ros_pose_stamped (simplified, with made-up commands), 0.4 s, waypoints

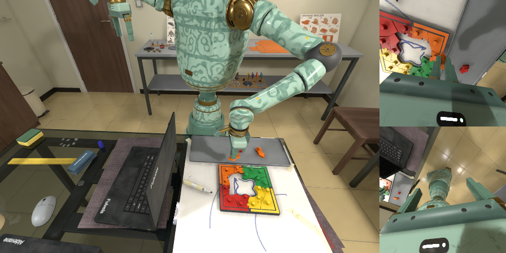R 386 -144 1207, 0 0 -100, 0 -100 0, 110. L 281 430 833, 0 0 -100, -67 -74 0, 11. Base. Camera 734 708 1390, -49 -60 -63, -76 65 -3
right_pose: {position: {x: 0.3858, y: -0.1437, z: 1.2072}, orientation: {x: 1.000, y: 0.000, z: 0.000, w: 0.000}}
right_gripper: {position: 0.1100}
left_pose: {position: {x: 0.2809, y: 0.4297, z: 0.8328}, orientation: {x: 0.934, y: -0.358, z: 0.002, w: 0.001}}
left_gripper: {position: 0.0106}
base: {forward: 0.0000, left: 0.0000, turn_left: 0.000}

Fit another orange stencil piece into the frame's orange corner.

right_pose: {position: {x: 0.3861, y: -0.1437, z: 1.2071}, orientation: {x: 1.000, y: 0.000, z: 0.000, w: 0.000}}
left_pose: {position: {x: 0.3060, y: 0.4692, z: 0.7995}, orientation: {x: 0.838, y: -0.546, z: 0.001, w: 0.000}}
left_gripper: {position: 0.0067}
base: {forward: 0.0001, left: 0.0000, turn_left: 0.000}
